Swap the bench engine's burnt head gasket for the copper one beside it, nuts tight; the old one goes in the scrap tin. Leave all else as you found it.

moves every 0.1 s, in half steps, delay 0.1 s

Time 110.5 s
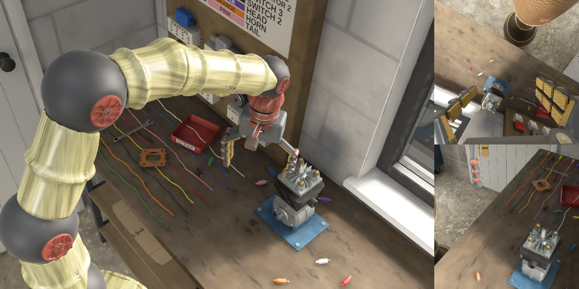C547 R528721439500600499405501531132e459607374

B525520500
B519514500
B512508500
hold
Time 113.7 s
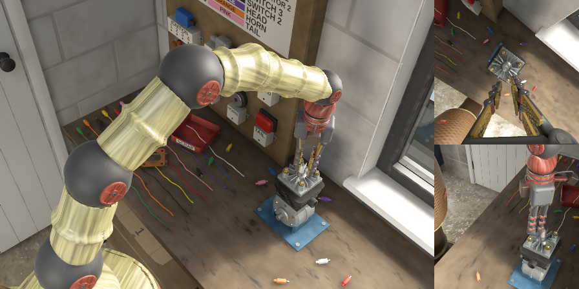C547 R565751464499600500598501480022e492631408

hold
hold
hold
hold
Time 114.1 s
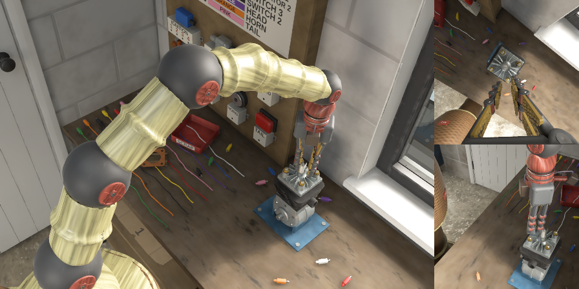C547 R565751463500600500598500480022e492631408

hold
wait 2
R495496498
R493494498
hold
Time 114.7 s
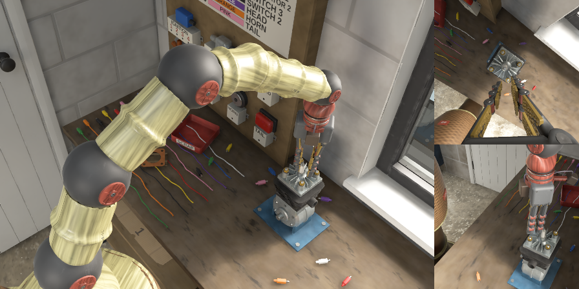C547 R565751463500600500598500480022e491631408

hold
hold
R499500496500478500497
R499504496500456500500
R499508496502446499500
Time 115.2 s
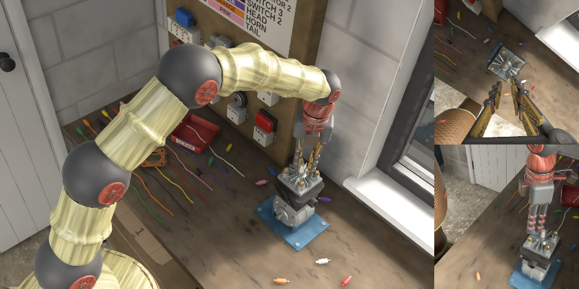C547 R565751463500600500599500486022e491631408

R497512497502446499500
R496520495500466500500
R497526497
R497518497
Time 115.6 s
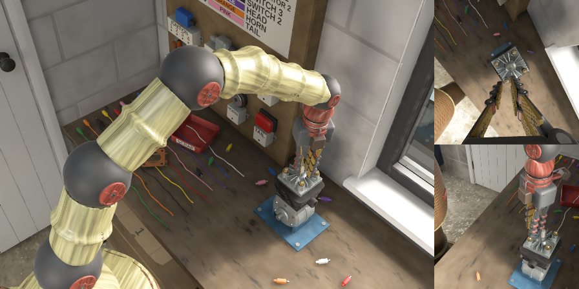C547 R565754463500600500598500521019e492632409

R497504499
hold
hold
hold
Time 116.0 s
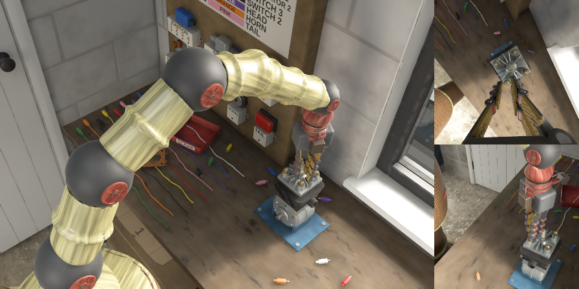C547 R565757463499600500598501521019e493633409

hold
hold
R499510498499506498500
R501524497501510497500
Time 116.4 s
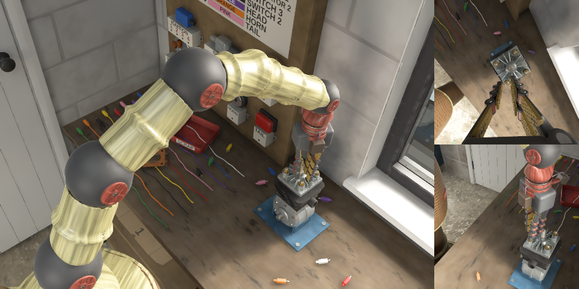C547 R565757463500600500598500521019e493633409

R499528498
R497522499500502500500
R497512497
hold
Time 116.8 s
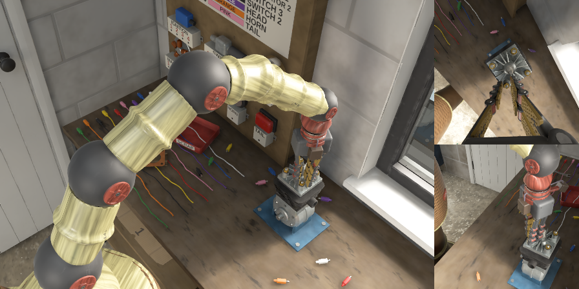C547 R566764463500600500599500517019e495636410

hold
R495496498500500500481
hold
hold
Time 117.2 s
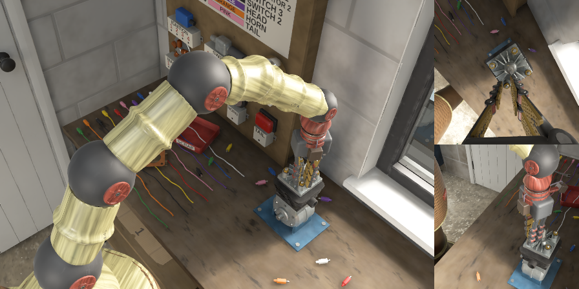C547 R565764463500600500599500517019e495636411

hold
hold
R497496499
hold
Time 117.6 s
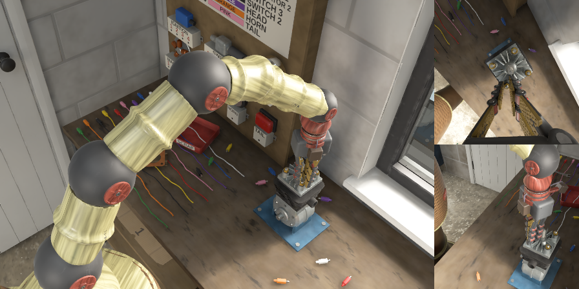C547 R566764463500600500599500517013e495636411

hold
hold
hold
R497496499499492498500
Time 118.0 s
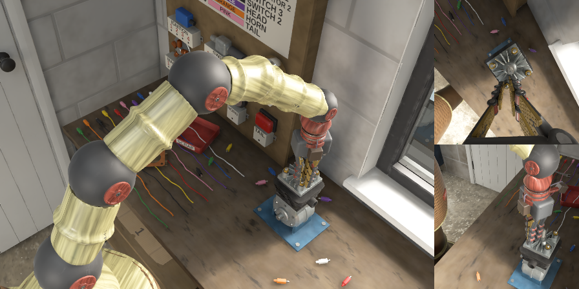C547 R566764463500600500599500517012e495636411

R497496499499480498500
R495496498502470499500
R495496498502464499500
R495496498500450500500
